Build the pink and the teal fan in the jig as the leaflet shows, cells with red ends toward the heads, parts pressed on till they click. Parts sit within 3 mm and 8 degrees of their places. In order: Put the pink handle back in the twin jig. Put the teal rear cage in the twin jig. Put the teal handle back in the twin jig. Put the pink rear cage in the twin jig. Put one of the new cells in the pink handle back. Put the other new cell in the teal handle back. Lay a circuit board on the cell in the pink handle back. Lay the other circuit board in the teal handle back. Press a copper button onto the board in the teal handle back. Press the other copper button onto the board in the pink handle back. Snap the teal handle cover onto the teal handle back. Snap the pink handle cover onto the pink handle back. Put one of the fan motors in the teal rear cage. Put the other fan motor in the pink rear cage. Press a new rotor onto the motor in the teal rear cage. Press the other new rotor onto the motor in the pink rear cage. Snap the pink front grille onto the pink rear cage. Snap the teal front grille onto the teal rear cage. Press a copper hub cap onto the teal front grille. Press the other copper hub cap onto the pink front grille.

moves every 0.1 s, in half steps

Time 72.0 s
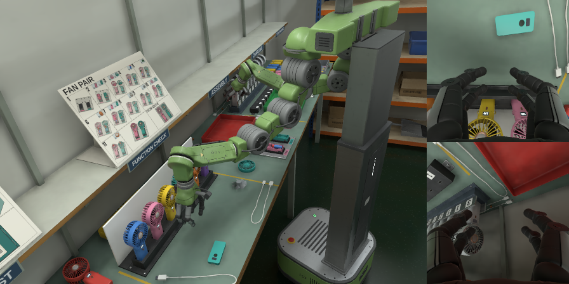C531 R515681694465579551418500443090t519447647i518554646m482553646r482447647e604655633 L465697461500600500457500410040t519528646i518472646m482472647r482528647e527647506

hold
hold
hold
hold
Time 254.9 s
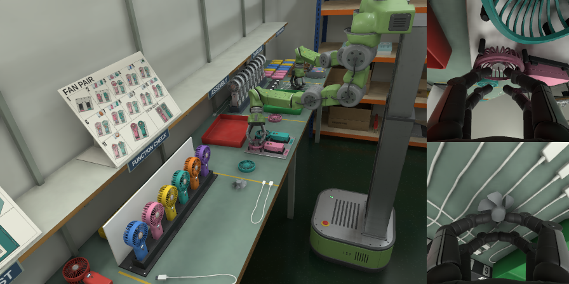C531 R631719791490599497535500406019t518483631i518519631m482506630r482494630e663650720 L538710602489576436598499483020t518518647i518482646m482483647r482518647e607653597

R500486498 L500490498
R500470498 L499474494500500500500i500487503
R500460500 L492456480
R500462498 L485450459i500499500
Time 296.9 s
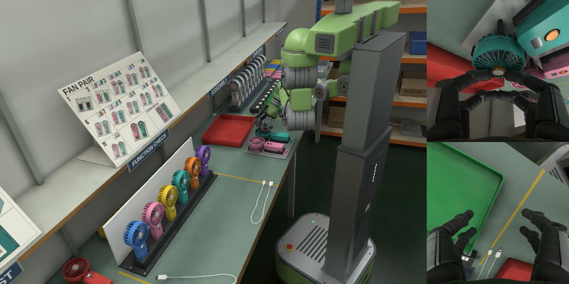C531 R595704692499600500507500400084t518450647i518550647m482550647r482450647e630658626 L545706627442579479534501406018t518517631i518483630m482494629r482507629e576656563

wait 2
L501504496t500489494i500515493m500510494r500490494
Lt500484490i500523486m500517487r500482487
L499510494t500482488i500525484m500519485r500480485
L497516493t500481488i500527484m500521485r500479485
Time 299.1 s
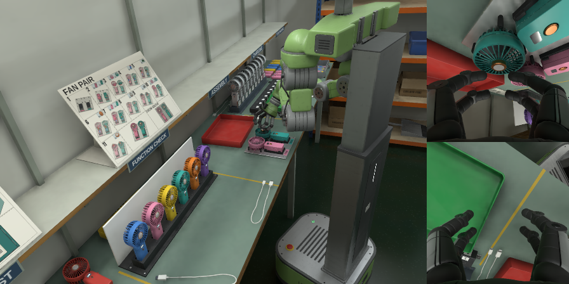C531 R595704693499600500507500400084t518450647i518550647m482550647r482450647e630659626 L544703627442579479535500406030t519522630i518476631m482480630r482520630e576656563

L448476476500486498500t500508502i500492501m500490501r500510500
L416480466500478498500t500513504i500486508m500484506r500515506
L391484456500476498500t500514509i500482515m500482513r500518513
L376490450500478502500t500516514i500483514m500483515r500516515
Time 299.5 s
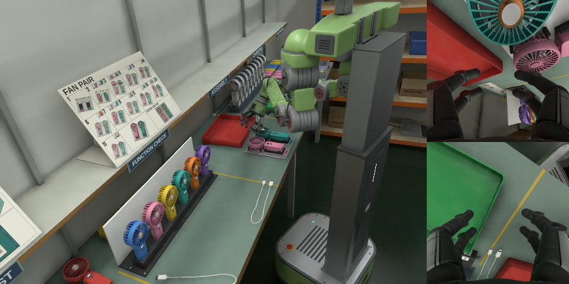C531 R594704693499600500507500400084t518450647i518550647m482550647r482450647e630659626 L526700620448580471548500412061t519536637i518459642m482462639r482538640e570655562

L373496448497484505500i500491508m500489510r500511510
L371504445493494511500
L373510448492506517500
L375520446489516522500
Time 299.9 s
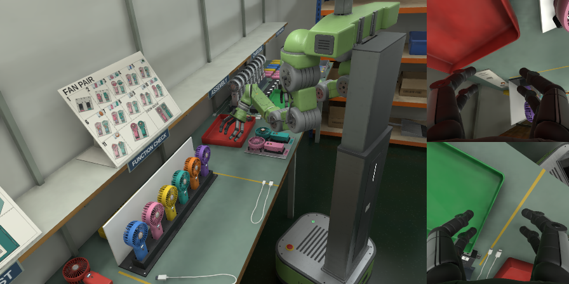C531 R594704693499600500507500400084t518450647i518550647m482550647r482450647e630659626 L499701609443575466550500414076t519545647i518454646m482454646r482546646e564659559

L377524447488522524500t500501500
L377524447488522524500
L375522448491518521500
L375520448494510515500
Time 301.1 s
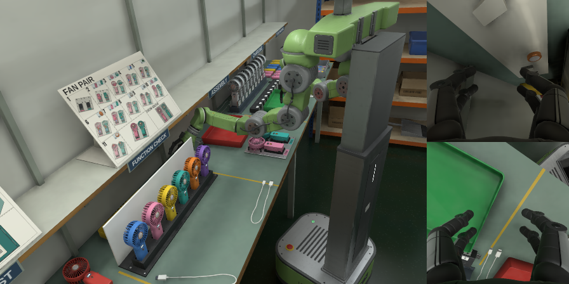C531 R594704692499600500507500400084t518450647i518550647m482550647r482450647e630659626 L435710579440574470543499410076t519546647i518454646m482454646r482546646e538659555

hold
hold
hold
L500498500
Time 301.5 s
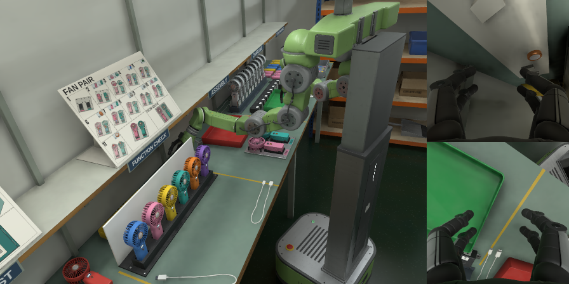C531 R594704693499600500507500400084t518450647i518550647m482550647r482450647e630659626 L435710579440575471542499409076t519546647i518454646m482454646r482546646e537659555

hold
L505502495
L513508489
L519514482
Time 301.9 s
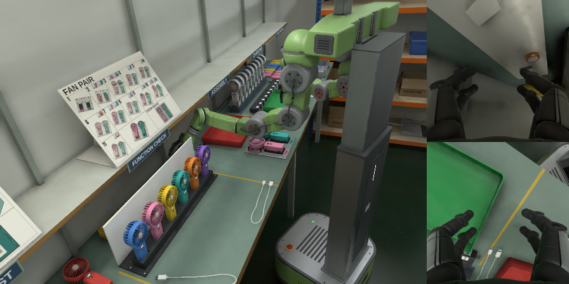C531 R594704693499600500507500400084t518450647i518550647m482550647r482450647e630659626 L436711578440575471542499409076t519546647i518454646m482454646r482546646e538660554

L519516480
L516518483498498500500
L509516488
L506512493
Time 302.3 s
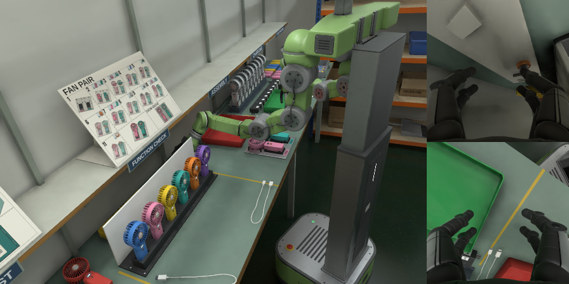C531 R594704692499600500507500400084t518450647i518550647m482550647r482450647e630659626 L438714575440574470543498410076t518546647i518454646m482454646r482546646e541662552

L503506497
L502504499
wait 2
L498504501
L493504504
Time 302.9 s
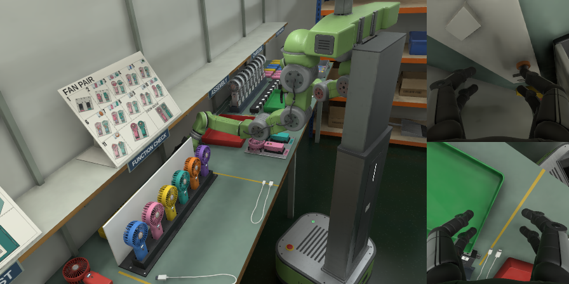C531 R594704693499600500507500400084t518450647i518550647m482550647r482450647e630659626 L438715575440574470543498410077t518546647i518454646m482454646r482546646e540662553

L488502507
L488502507
L493502504t501498500
hold
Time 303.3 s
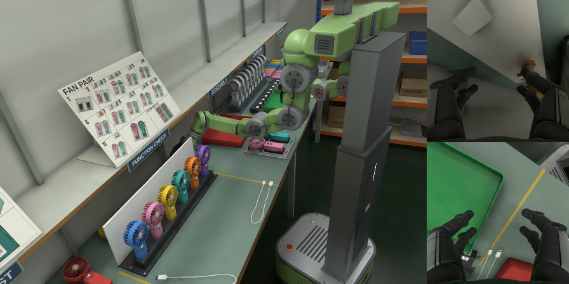C531 R594704693499600500507500400084t518450647i518550647m482550647r482450647e630659626 L436715577441574469543498410078t518547647i518454646m482454646r482546646e538660554

hold
L501496496t500497500
L502490492502496500500
L502488484504490501500
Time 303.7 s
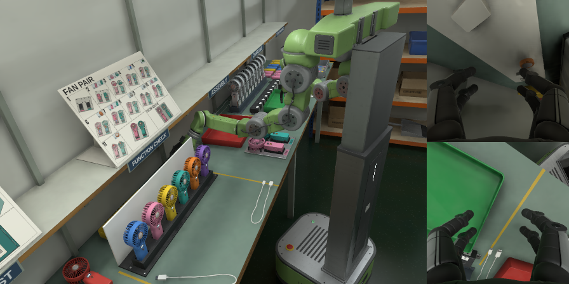C531 R594704693499600500507500400084t518450647i518550647m482550647r482450647e630659626 L436714576441575469545498411075t519545647i518454646m482454646r482546646e538660554

L503494478504484501500t500501500
L503500478504484499500
L504504482502486499500
L502508490
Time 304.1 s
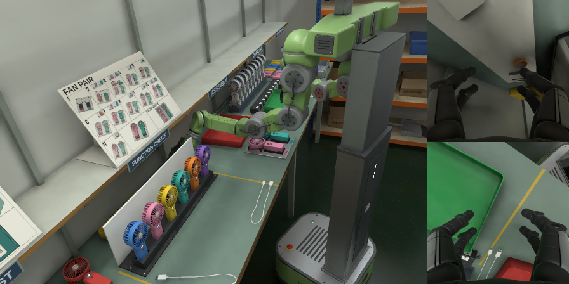C531 R594704692499600500507500400084t518450647i518550647m482550647r482450647e630659626 L437714572445576465554500416076t519546647i518454646m482454646r482546646e537660554

L501510496
hold
L502502499
hold
hold
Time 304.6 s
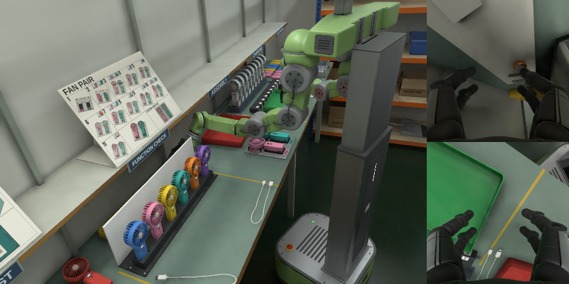C531 R594704693499600500507500400084t518450647i518550647m482550647r482450647e630659626 L437715572445576464554500416076t518546647i518454646m482454646r482546646e537660554

L495502505500502500500
L491500510500504500500
L487500513502508500500
L487500513501508502500
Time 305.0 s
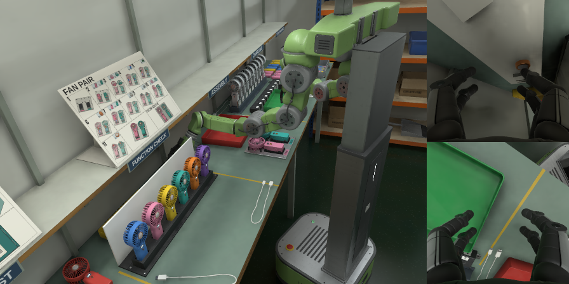C531 R594704693499600500507500400084t518450647i518550647m482550647r482450647e630659626 L434715574444576466551499414078t518547647i518454646m482454646r482546646e535659555

L487500511501508502500t500498500
L487502513500508500500
L485500511500508500500
L487498511502508500500
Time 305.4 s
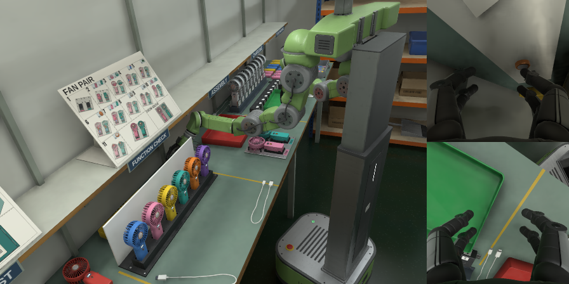C531 R594704693499600500507500400084t518450647i518550647m482550647r482450647e630659626 L431715577442575469546499411077t518547646i518454646m482454646r482546646e533658556

L495490505t500498500
L500480502
hold
L502492499t500501500
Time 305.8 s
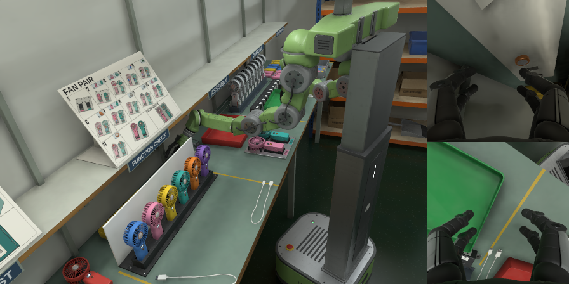C531 R594704693499600500507500400084t518450647i518550647m482550647r482450647e630659626 L431713577442576471545500411075t518545646i518454646m482454646r482546646e533658556

hold
hold
L506494493500490502500t500497498i500503499m500503498r500497498
L509490486497478503500t500492492i500509492m500509491r500491491
L511488478497466503500t500488487i500512486m500514484r500487484
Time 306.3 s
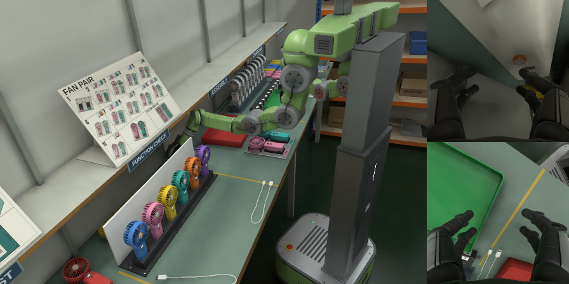C531 R594704692499600500507500400084t518450647i518550647m482550647r482450647e630659626 L432712576443575466551500414069t518542644i518457645m482458644r482542644e533657557

L510490474500458502500t500488487i500512486m500512487r500488487
L507494471502452499500t500490491i500510491m500510492r500490492
L505498470505450495500i500510496m500509497r500491497
L506502473506450493500i500505499m500504499r500497499
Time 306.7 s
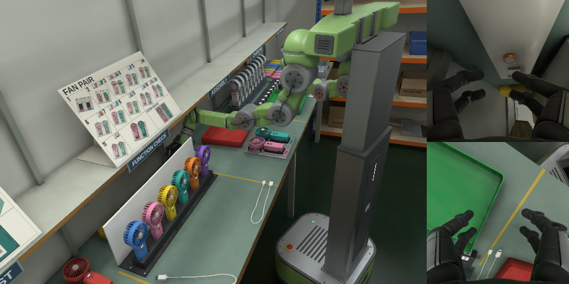C531 R594704693499600500507500400084t518450647i518550647m482550647r482450647e630659626 L433711570457575451576500435040t518528631i518472631m482473631r482527631e526651561

L512506476507454496500t500498500i500505500m500504500r500495500
L517508479505464497500t500495500i500503500
L519510482505478497500t500497499i500509498m500509498r500491498
L511506488502490499500t500498500i500501500m500501500r500499500
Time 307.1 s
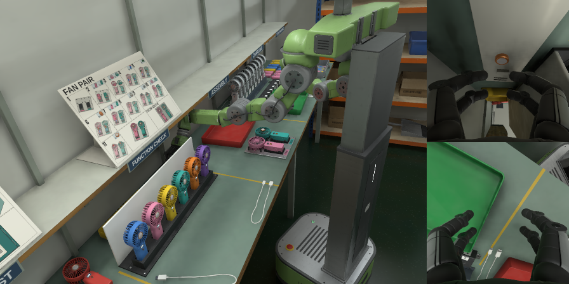C531 R594704693499600500507500400084t518450647i518550647m482550647r482450647e630659626 L436713566473578444590500456031t518524631i518478631m482477630r482522630e519646563

Lt500498499i500505498m500505498r500495498
L502498499t500499501i500497501m500497501r500503501
Lt500499500
Li500497501
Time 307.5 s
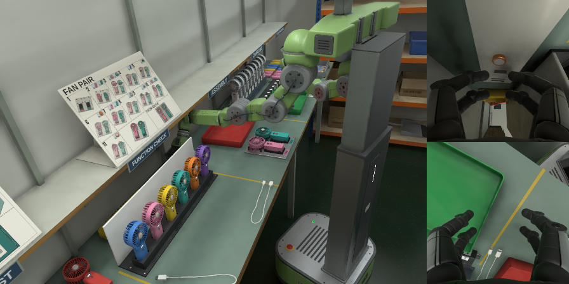C531 R594704692499600500507500400084t518450647i518550647m482550647r482450647e630659626 L437713565474579444590500457029t518523631i518478631m482478630r482522630e519646563

hold
hold
hold
L504498499
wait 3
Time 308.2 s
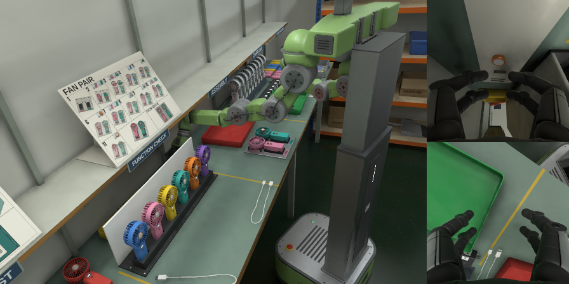C531 R594704692499600500507500400084t518450647i518550647m482550647r482450647e630659626 L437713565473579444590500457030t518523630i518477631m482477631r482523631e519646563

L502510499
L503522497
L503526497
L500522498502500500500
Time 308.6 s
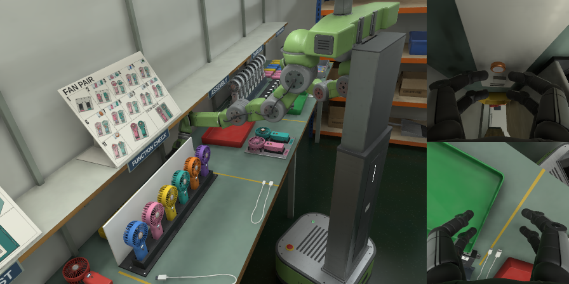C531 R594704692499600500507500400084t518450647i518550647m482550647r482450647e630659626 L437718565474579444590500457030t518523630i518477631m482477631r482523631e518647563

L502514499
hold
hold
Lt500496500i500503500m500503500r500497500
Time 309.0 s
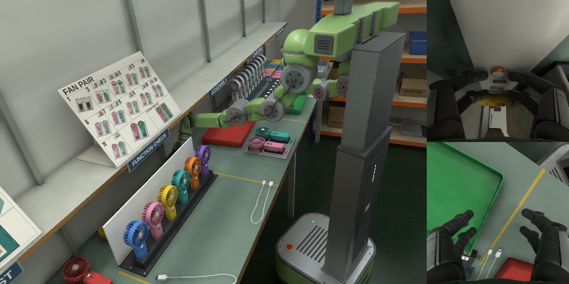C531 R594704692499600500507500400084t518450647i518550647m482550647r482450647e630659626 L437719565474579445590500457030t518523630i518477631m482477631r482523631e518647563

Lt500494500i500505500m500505500r500495500
Lr500495500
Li500505500m500505500r500495500
Lt500503500i500501500m500505500r500495500
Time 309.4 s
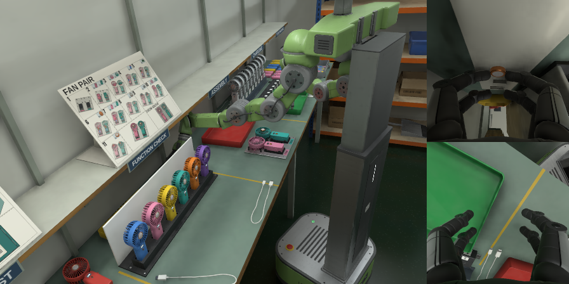C531 R594704693499600500507500400084t518450647i518550647m482550647r482450647e630659626 L437719565473579445590500457021t518518631i518481631m482483631r482517631e518647563

Lm500505500r500495500
L502498499i500499500m500505500r500495500
Lm500505500r500495500
Lt500497499i500504498m500502498r500498498
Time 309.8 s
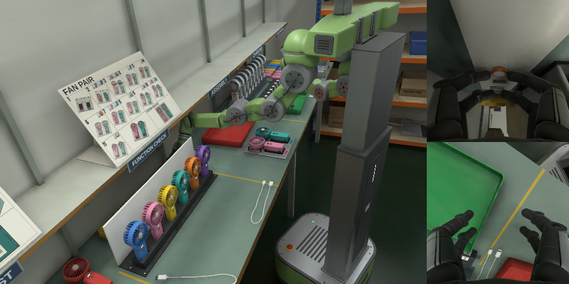C531 R594704692499600500507500400084t518450647i518550647m482550647r482450647e630659626 L437719565474579445590500457024t518521631i518481631m482488631r482511631e518647563

Lt500494498i500508497m500505497r500495497
Lt500492498i500511496m500507496r500493496
Lt500493498m500506497r500494497
hold
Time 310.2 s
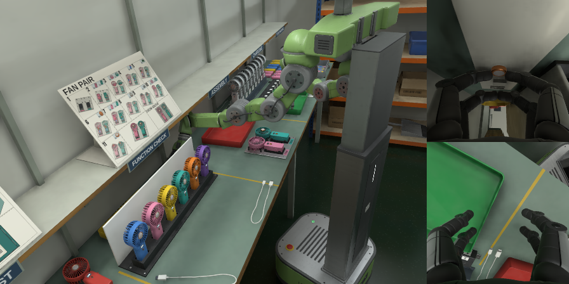C531 R594704692499600500507500400084t518450647i518550647m482550647r482450647e630659626 L437719565473579445590500457018t518518631i518484630m482493627r482507627e518647563

Lt500493497i500509496m500503499r500497499
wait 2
L502490499
L503478503498500501500
L506472520484500507500
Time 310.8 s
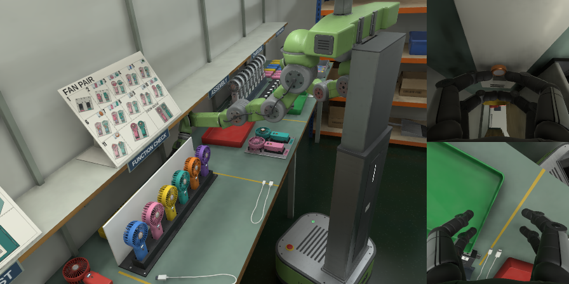C531 R594704693499600500507500400084t518450647i518550647m482550647r482450647e630659626 L437718565474579445590500457018t518517631i518484630m482494628r482506628e519647563

L515470541470500515500
L546468560460508521500
L578466570460520521500e575540540
L599470558474526514500
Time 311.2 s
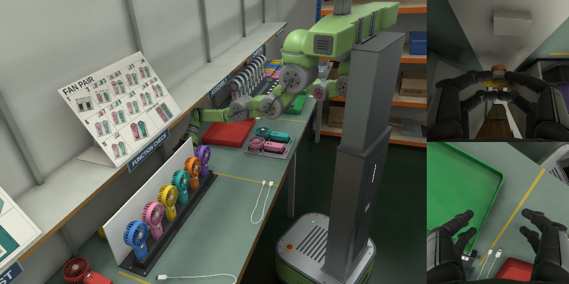C531 R594704693499600500507500400084t518450647i518550647m482550647r482450647e630659626 L443712574464562431589500454018t518517631i518484630m482494628r482506628e526648572

L604476539488526509500
L609482526495528503500
L622484524500532500500
L636484526503534495500
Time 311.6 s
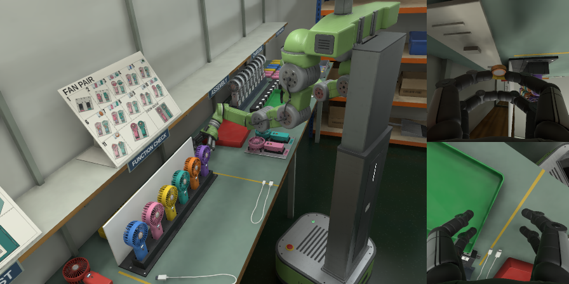C531 R595704692499600500507500400084t518450647i518550647m482550647r482450647e630658626 L467706584444554437575501434018t518517631i518484630m482494628r482506628e549660563

L642484525506532491500e598532424
L644484526509528488500
L642484527509522486500
L639484530510512484500
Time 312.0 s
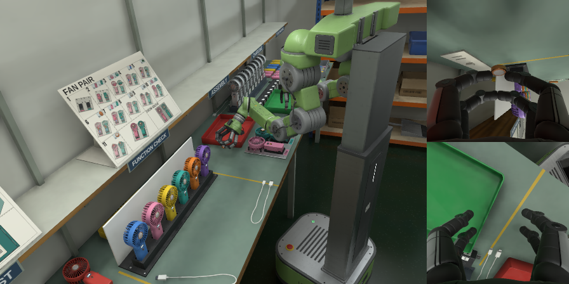C531 R595704693499600500507500400084t518450647i518550647m482550647r482450647e630659626 L496703590437562453560501420018t518517631i518484630m482494628r482506628e566664549

L637486536512498482500
L630488541513488480500
L622492541513488478500
L607496535513492478500
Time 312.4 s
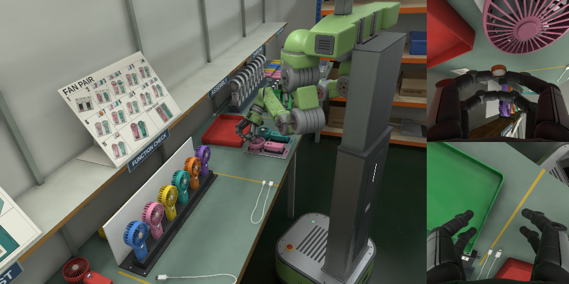C531 R594704693499600500507500400084t518450647i518550647m482550647r482450647e630659626 L519701598444571457562501421018t518517631i518484630m482494628r482506628e570658549

L578502518510506484500
L550506506507514489500
L523506497504512493500
hold
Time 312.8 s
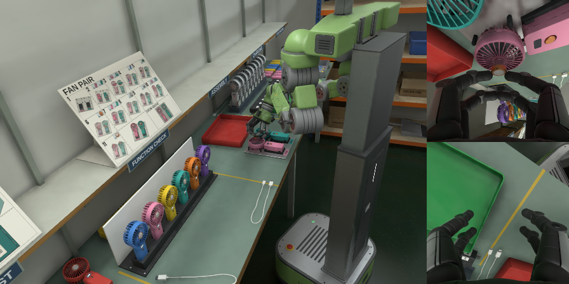C531 R595704693499600500507500400084t518450647i518550647m482550647r482450647e630659626 L534702602449578464558500418018t518517631i518484630m482494628r482506628e572655547

hold
hold
hold
L500508498499500498500
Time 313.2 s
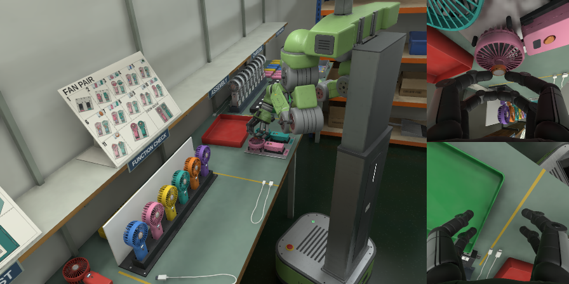C531 R594704693499600500507500400084t518450647i518550647m482550647r482450647e630659626 L534702602450579465557500418018t518517631i518484630m482494628r482506628e572655547

L500516498495500495500
L500520498
L498516500
L499510498
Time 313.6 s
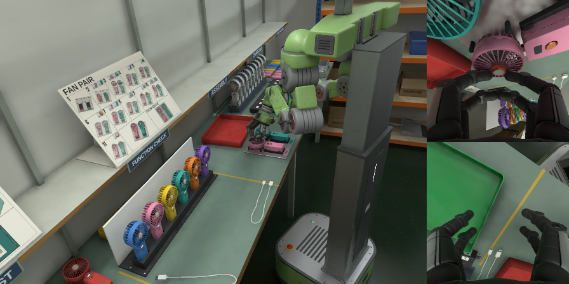C531 R594704693499600500507500400084t518450647i518550647m482550647r482450647e630659626 L534706602451579463557497418018t518518631i518484630m482494628r482506628e572656548

L500504498500500500500
hold
hold
Lt501491495i500511495m500505497r500495497
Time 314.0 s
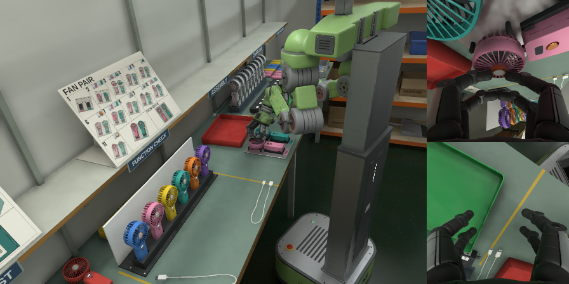C531 R595704693499600500507500400084t518450647i518550647m482550647r482450647e630659626 L534706602451579463557496418018t518518631i518484630m482494628r482506628e572656548

Lt501486491i500519490m500512492r500488492
L501508496t500482488i500524485m500517487r500483487
L501516494i500525484
L500522492m500516488
